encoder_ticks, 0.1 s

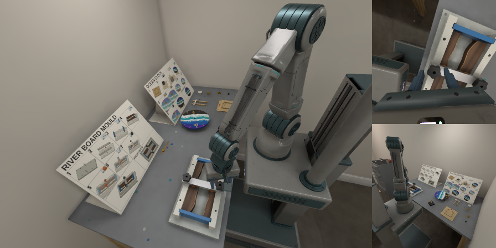R joints -48 10 4 134 -1 35 122, 267 269 93, 0 0 -100, 93 36 0, 50. Torso joints 523. Base. Camera 249 604 704, 27 -70 -66, -96 -28 -9
1500,2166,2099,3575,2032,2450,3441,50,523,0,0,2048

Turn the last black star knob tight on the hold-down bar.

1498,2166,2098,3575,2032,2450,3447,50,523,0,0,2048
